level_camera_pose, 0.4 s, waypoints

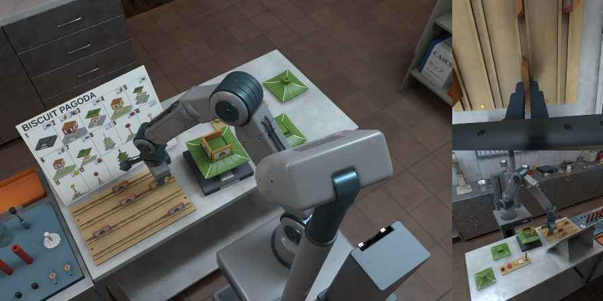R -223 1158 704, 0 100 0, -54 0 84, 7. Base. Camera 1195, -1 82 58, 100 1 0
R444790426500600500446500584007 B500500500

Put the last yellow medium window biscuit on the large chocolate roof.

R445781426500600500439500579008
